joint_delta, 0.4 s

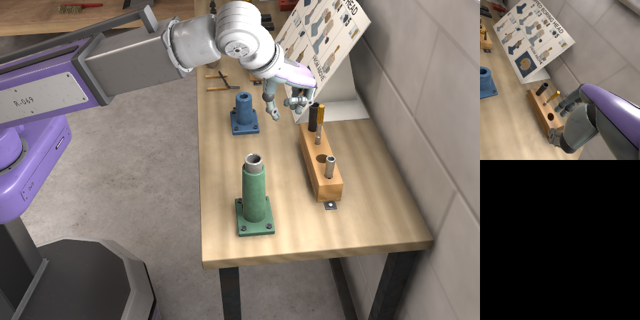R joints 4 110 132 25 -82 -41, 700 42 193, -1 0 -100, 77 64 0, 31, tips 15 25 122, 23 71 123, 6 71 123, -9 31 78, -18 32 71. Torso joints 486. Camera 721 -673 705, -12 74 -67, 99 13 -3

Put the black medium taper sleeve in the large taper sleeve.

R415479531454559575501t500499500i500501500m500500500r500500499l500500501
